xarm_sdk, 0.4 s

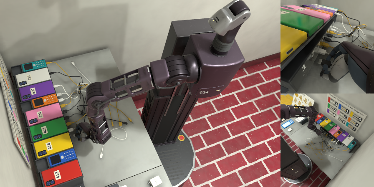R 28 -541 21, 4 -50 -87, -99 -12 3, 6, tips 15 25 90, 15 50 92, 5 38 53, -9 35 47, -18 35 43. Base. Camera 669 -551 1450, -49 22 -84, 22 97 12
arm.set_servo_cartesian([27.6, -541.5, 20.7, 178.3, -29.9, -82.4])
arm.set_gripper_position(61)
arm.move_thumb(15.2, 25.2, 90.5)
arm.move_index(15.2, 49.5, 92.0)
arm.move_middle(5.3, 37.7, 52.7)
arm.move_ring(-8.8, 35.4, 47.3)
arm.move_little(-18.2, 34.8, 42.5)
base.move(0.0, 0.0, 0.0)

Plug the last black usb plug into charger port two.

arm.set_servo_cartesian([30.0, -549.9, 20.7, 178.4, -29.9, -82.5])
arm.set_gripper_position(0)
arm.move_thumb(16.0, 35.5, 85.9)
arm.move_index(17.0, 38.4, 85.7)
arm.move_middle(5.4, 37.8, 52.6)
arm.move_ring(-8.5, 35.1, 47.7)
arm.move_little(-17.8, 34.4, 42.8)
base.move(0.1, 0.1, 0.0)
